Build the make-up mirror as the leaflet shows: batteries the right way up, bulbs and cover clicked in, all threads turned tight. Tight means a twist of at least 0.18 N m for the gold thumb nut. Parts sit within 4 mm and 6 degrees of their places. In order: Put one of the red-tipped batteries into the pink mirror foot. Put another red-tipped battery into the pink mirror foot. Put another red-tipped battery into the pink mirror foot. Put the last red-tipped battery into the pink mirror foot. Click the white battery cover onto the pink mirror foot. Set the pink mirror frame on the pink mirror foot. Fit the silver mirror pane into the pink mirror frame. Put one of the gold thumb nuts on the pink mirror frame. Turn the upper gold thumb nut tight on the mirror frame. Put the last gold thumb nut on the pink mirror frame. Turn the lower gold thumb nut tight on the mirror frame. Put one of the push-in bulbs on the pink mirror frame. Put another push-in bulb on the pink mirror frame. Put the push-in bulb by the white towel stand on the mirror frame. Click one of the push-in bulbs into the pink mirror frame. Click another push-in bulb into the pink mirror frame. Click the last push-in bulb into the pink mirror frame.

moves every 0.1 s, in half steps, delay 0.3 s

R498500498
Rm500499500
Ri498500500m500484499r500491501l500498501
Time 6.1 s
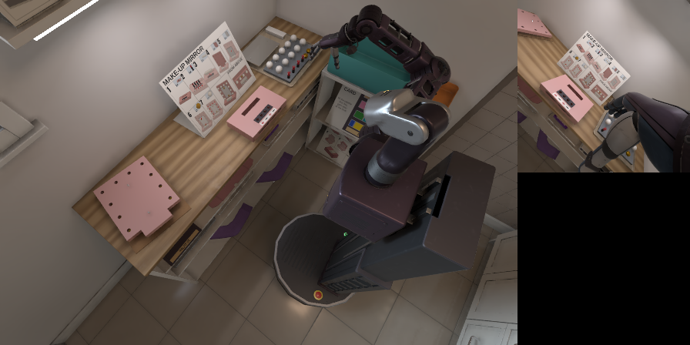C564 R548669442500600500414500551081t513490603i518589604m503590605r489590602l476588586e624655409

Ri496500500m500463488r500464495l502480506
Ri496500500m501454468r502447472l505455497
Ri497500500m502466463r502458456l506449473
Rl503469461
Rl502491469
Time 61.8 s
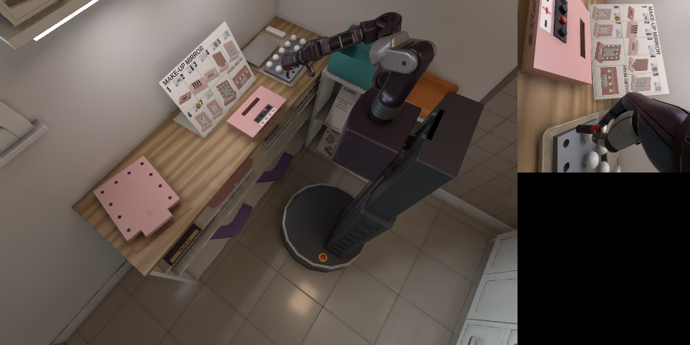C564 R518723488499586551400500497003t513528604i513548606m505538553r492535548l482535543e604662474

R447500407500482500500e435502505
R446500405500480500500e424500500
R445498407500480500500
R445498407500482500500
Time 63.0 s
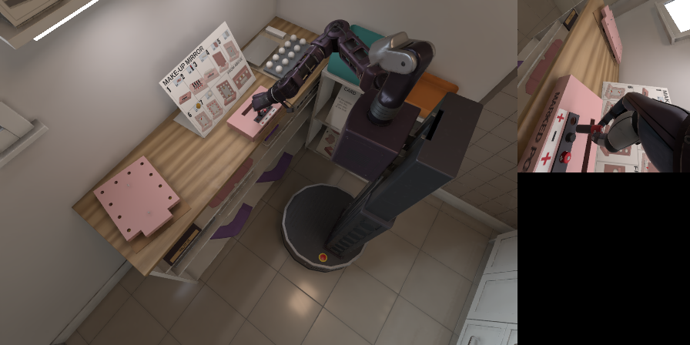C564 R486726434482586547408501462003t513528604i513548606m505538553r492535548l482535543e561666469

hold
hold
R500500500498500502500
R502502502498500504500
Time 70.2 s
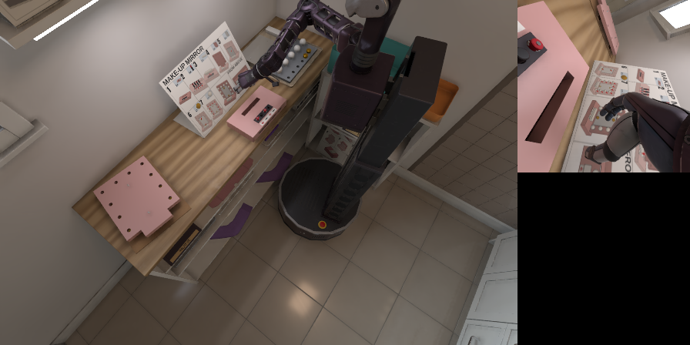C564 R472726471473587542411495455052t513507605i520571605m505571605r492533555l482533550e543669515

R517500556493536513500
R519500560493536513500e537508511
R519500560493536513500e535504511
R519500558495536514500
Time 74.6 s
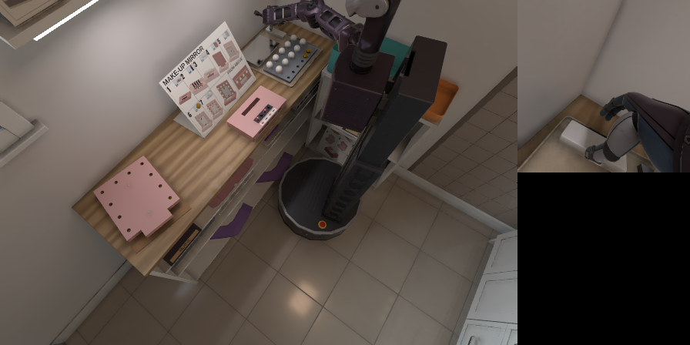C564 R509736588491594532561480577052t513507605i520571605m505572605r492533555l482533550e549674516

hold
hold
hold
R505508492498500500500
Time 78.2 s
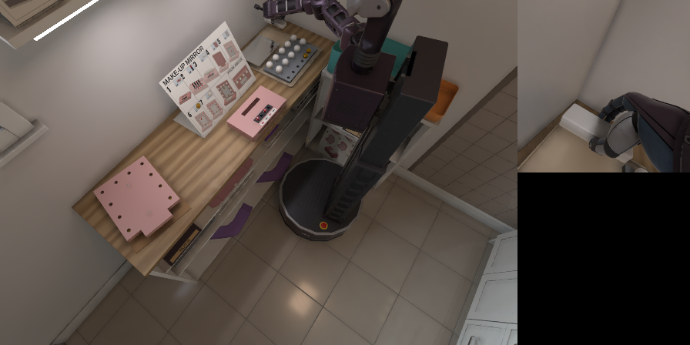C564 R509727581491595530558480579031t513518604i520562605m505562605r492536547l482535543e556666515

Rt501514497i500493499m500494499 B443521543
Rt502516496i499492499m500492498 B441521545
B441521545
B445520542
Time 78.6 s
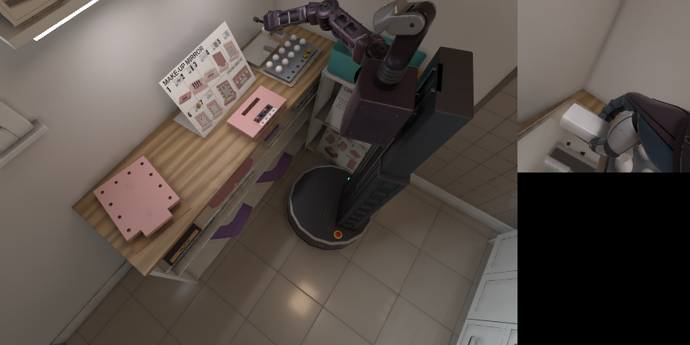C564 R506726555487595530549480585031t513519604i520562605m505563605r492536547l482535543e560666496

Rt501514497m500494499 B451518537
Rt501513498i500493499 B461515530
Rt500512498 B471511523
Rt500511498i500495499m499495499 B484506513
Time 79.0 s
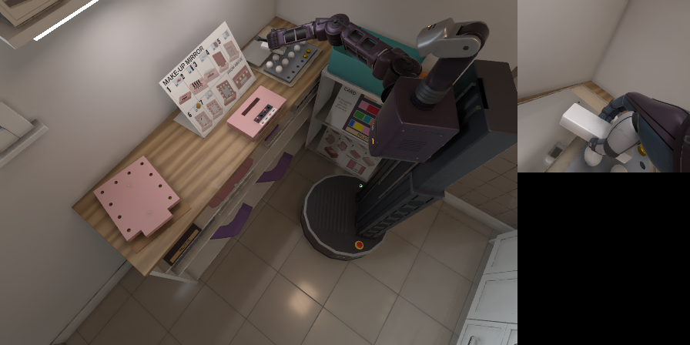C564 R507725528483595528538480590031t514519604i519562605m505562605r492536547l482535543e566667475

Rt500507498i500497499m499497499
Rt500506499m500498500r500499501l500500501
Rt500504499i500498500m500499499r500499502l500499502
Rt501508499i499496500m500497499r500499502
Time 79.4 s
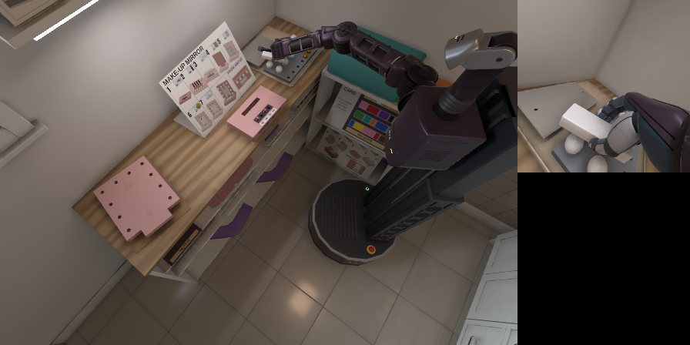C564 R507726518482595527534480592031t513518605i520562605m505562605r492536547l482535543e569667468

Rt501511497i499494499m500495498
Rt501513497m500494499r500501499l500501499
Rt501512497
Rt501514497i500493499m500494499
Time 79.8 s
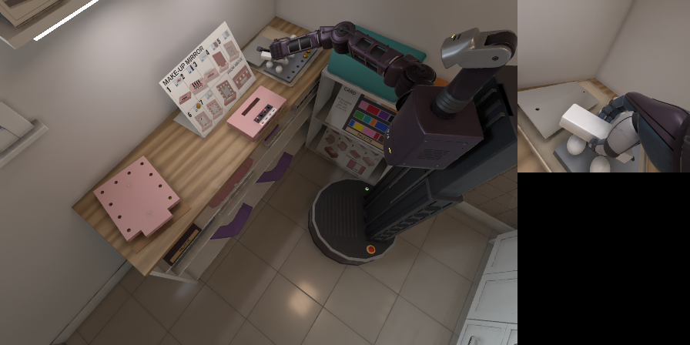C564 R506726518482595527534480592032t513518604i520562605m505562605r492535549l482534545e569666469

Rr499500499l500500499
Rt501513497
Rt501512497i499494499
R498498494500498500500t501511498m500495499
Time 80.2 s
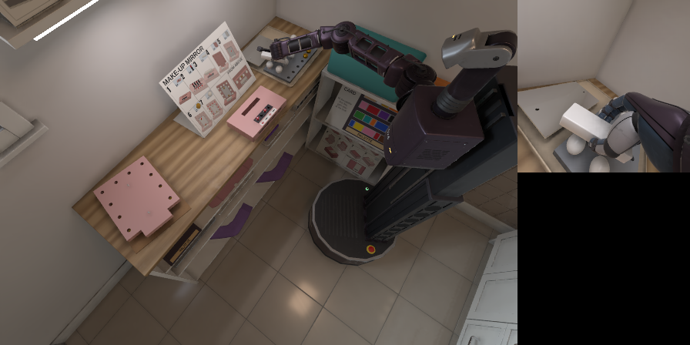C564 R506726518482595527534480592031t513519604i520562605m505562605r492536548l481535544e569666469

R491502483500490500500i499495499
R479506462500480500500t501510498
R469510439500466500500m499496499
R459512414500454500500t501509498
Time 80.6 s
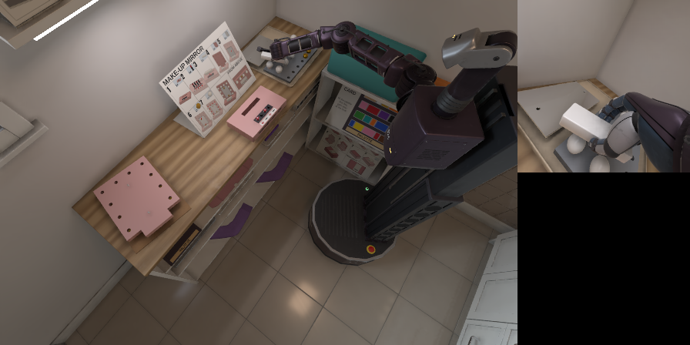C564 R505726517481595526531480593031t513518604i520562605m506562605r491536547l481535543e569666469

R455514390500442500500
R455512364500432502500t501510498m500496499
R463506342500426502500t501512497m500495498
R476498333500426500500i500494499
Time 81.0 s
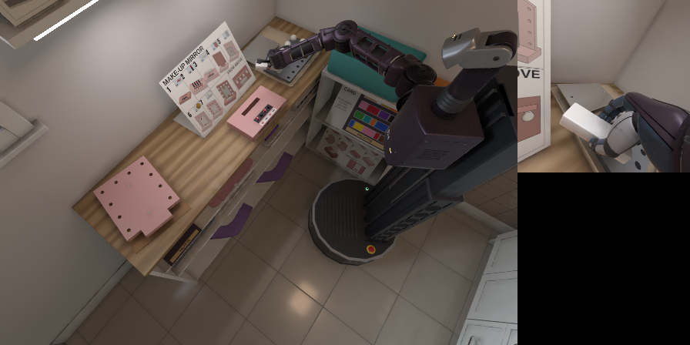C564 R495730496473595518494480598031t514518604i519562605m505562605r491536547l481535543e571666470

R490492333500426500500t500513497
R503486344498432500500t500514497i500493499m500494499
R511482368498444500500t500515497i499492499m500493499
R514484401498458500500
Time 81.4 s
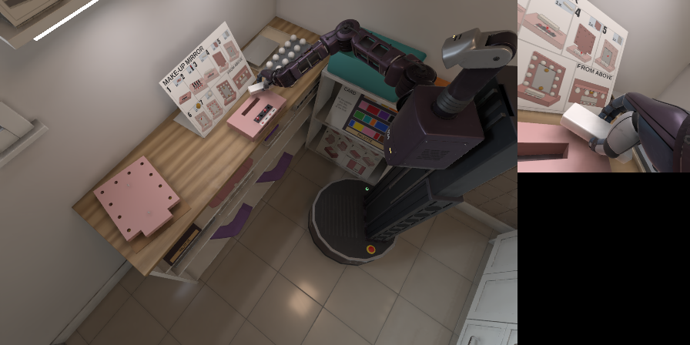C564 R491730465468595504450480584031t514519604i520562605m505562605r491536547l481535543e573666471

R511490439500474500500t501513497i499493499m500493498
R506494470500488500500t501510498i500495499m500495499
Rt501508498i500496499m500497499
Rt500506499i500497499m500498499
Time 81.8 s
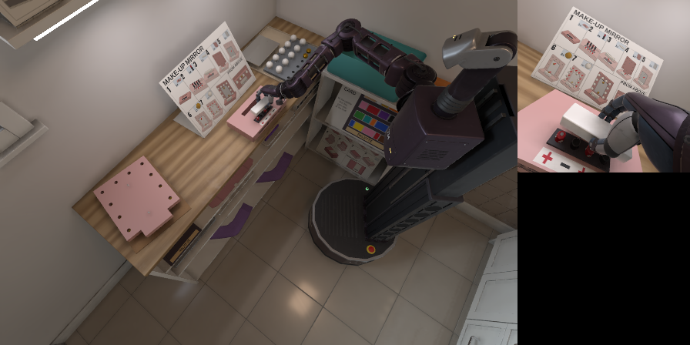C564 R493727444468595493426480564031t513519604i520562605m505562606r491536547l481535543e573666472

Rt500505499r500500501l501500501
Rt500508499i499496500m500496499
Rt501512497i499494499m500494498
Rt501515496i499492499m500493498
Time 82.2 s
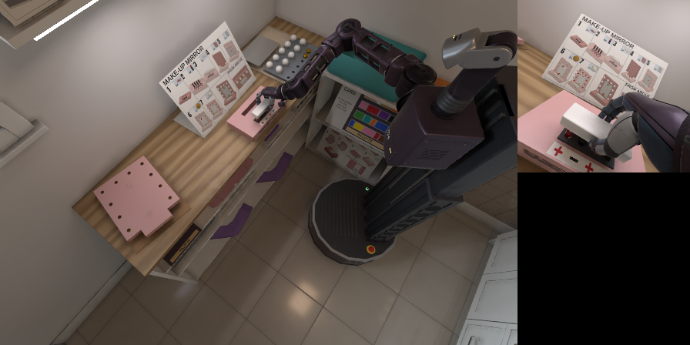C564 R493727443469595492425480563032t513518604i520562605m505563605r491536547l481535543e573666472

Rt501513497i500493499m500494499r500500499l500500499
hold
hold
R500514500t501511498
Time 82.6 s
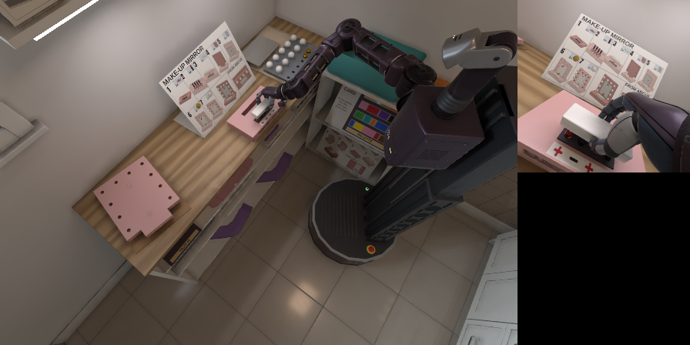C564 R493727443469595492425480563031t513519604i520562605m505562605r491536548l482535544e573666472

R500528500t501510498i499494499m500495499
R500530498t501509498i499495499
R502526496t500508498i499496499m500497499
R502514498t500507499
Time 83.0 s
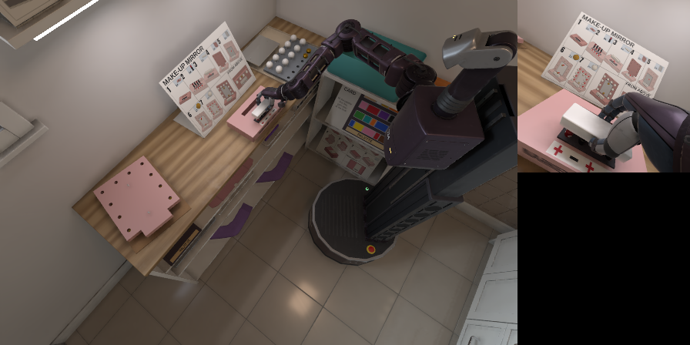C564 R493729443469595492425480564031t514519604i520562605m505562605r491536547l482535543e573668471

R502504498t500508499r500500501l501500501
Rt501512498i500495500m500495499
Rt501514497i500494499r500501500
R500498498t501512497l500500499
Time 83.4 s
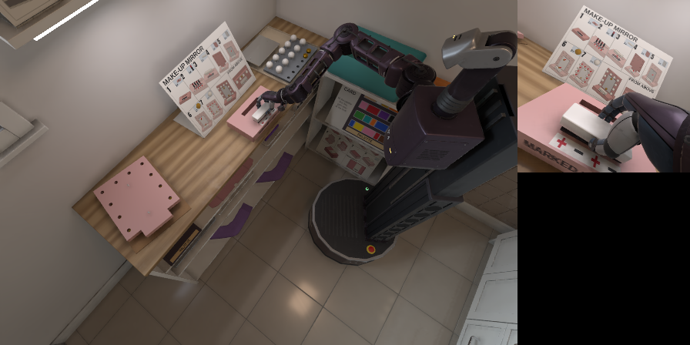C564 R493733443469595492425480563032t513518604i519562605m505562605r491536548l482535543e573670471

R496498500497498490500t501509498i500495499m500496499r500500499
R492498499492498477500t500507498i500496499
R492498499492498475500t500507499l500500501
R494500500494498479500m499497499r500500501
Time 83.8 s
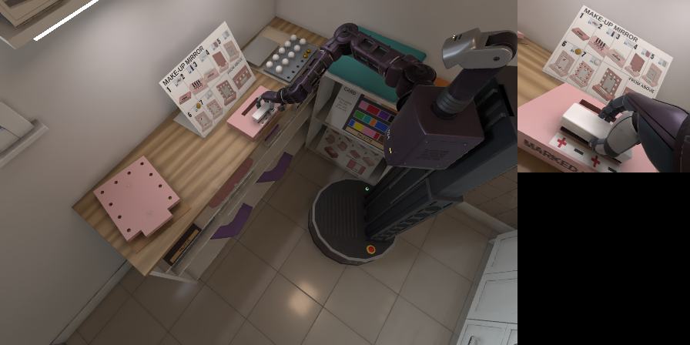C564 R493733443471595491424483563031t514519604i520562605m506562606r491536548l482535543e572669470

R498502498495498488500t501511498i499495500m499495499
R502504498t501513497
R506504498t501512497i499494499r500500499l500500499
R508502501t501510498i499495499m500496499
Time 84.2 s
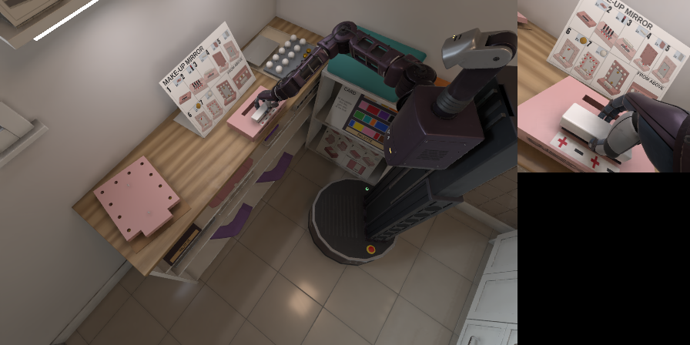C564 R492734443486598486422498563031t513518604i520562605m505562605r491536548l481535544e570666469

R508500499502500502500t501507499i500496499
R506502498503500506500l501500500e504500502
R506502498505500510500t500507499m500497499r500500501l501500501e504504502
R506504497505500512500
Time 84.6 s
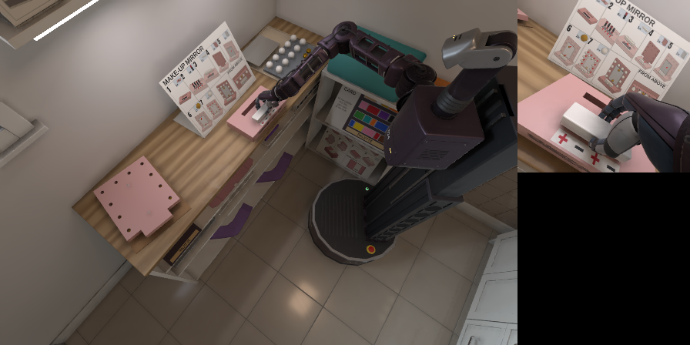C564 R493735443485598486422497563031t514519604i520562605m505562606r491536547l481535543e570667469

R502504496505500510500t500508498
R500502496503500506500m500496499
R500502496t501509498i499495499
Rt501512498i499494499m500494499
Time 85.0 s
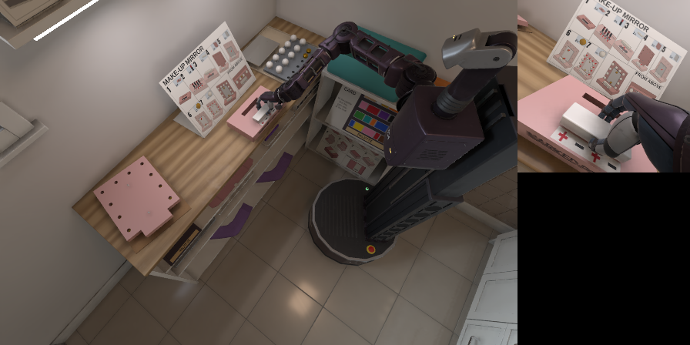C564 R493735443478597490423489562031t514518604i520562605m505562605r491536548l482535544e571668470

Rt501516497i499492499m500492498r500500499l500500499
Rt501517496i499491499
R500502498t502520494i499489498m500490497
R500506498t503533487i498482495m499483494
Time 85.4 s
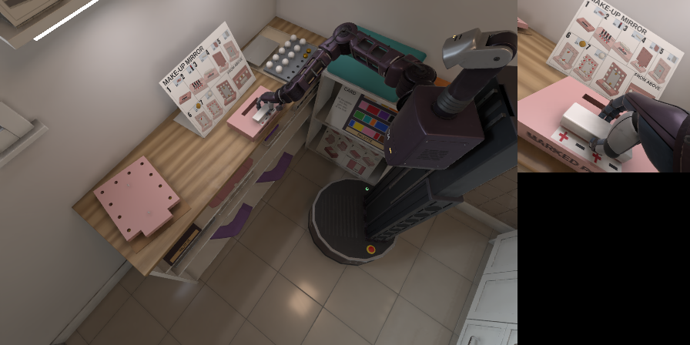C564 R493735443477597490423488562031t514519604i520562605m505562605r492536548l482535544e571669470

R500510498498498500500t505542478i498476492m499478491
R500514498t505542477m499478490
R500518500i498475492m499477490
R500522498
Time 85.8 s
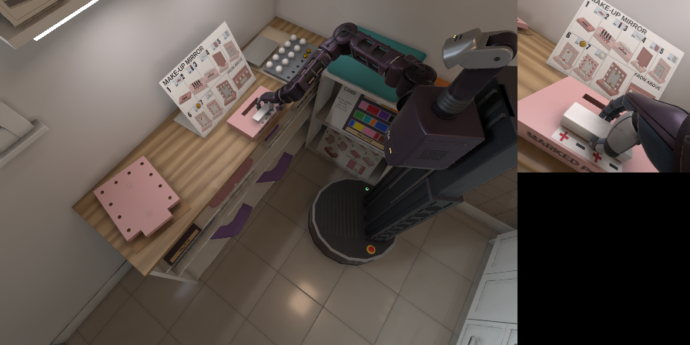C564 R493736443477597489422488562029t513520604i519562605m505562605r492536548l482535543e571669470

R500526498
R500526500
hold
R500516500
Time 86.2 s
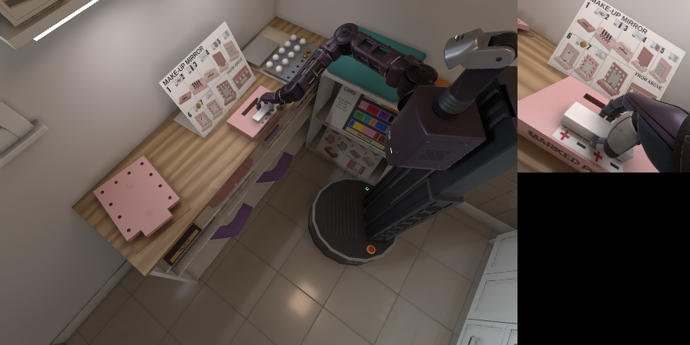C564 R493736443476596489422488562028t514521604i520562605m504562605r492536548l482535543e572669470

R500506500
R498498498
R500492498
R500492498
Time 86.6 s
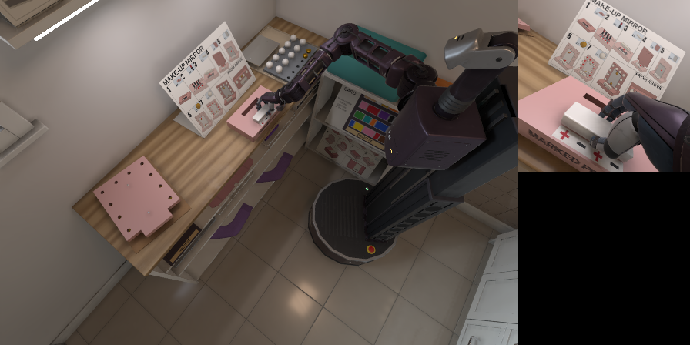C564 R493736443476597489422488561028t514521604i520562606m503562605r492536548l482535543e572669470

R500492498
hold
hold
R502496498t502524492i498488497m501488496
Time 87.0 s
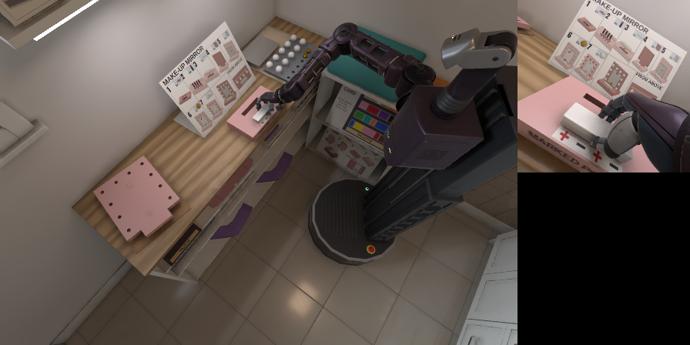C564 R493736443477597489422489561029t513520604i520561606m503561605r492536548l482535543e572669470

R502498498t500501500i500501500m500500501
Rt500498500i500502500m500502500
Rt500497500i501504500m499504500
Rt500489499i500510499m500510499r500500501l500500501
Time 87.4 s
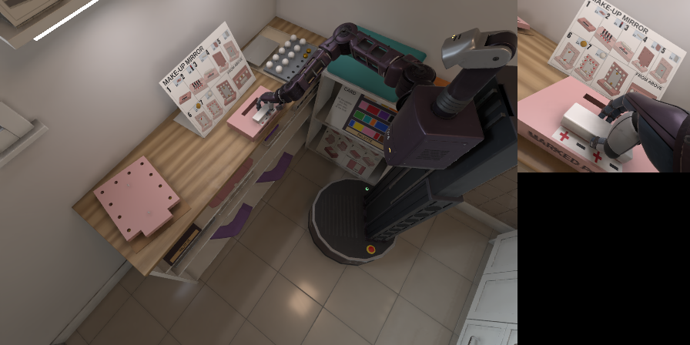C564 R493736443477597489422489562031t513519604i520562606m504562606r492536548l482535543e572669470

Rt500488500i500509500m501510500r500499504l500499503
Rt500493500i500503500m502503500r500499503
Rt500499500r500498503l501499504
R500496498r500498503l500500503
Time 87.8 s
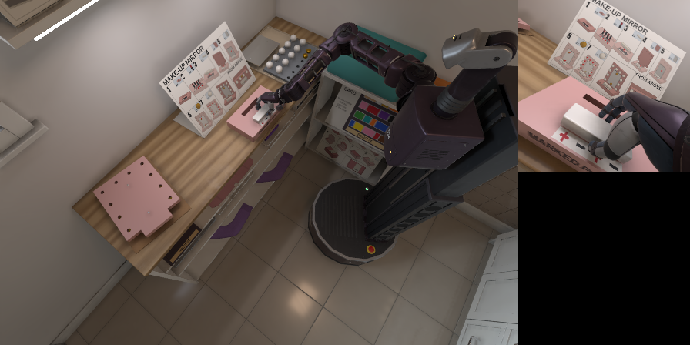C564 R493735443477597489422488562049t513509604i520571605m503571605r492535549l482534544e572669470

R500476498e500482502
R502450498r500500502l500500501
R502424498
R502412498r500501502l501499502
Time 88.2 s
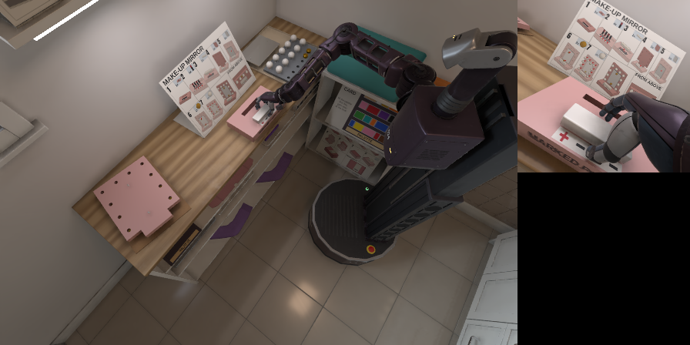C564 R493734443477597489422489562050t513508604i520570605m505570606r492533553l482534548e572668470

R502426496l500500501
R500448498l500500501
R500472498
hold
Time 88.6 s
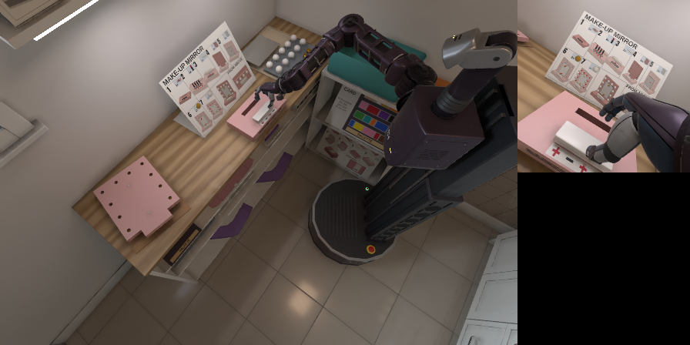C564 R493718443477597489422488562049t513508604i520570605m505570606r492534555l482533550e575661473

hold
hold
Rt500500501i499500500m500499500
Rt500496501i498505501m500490496
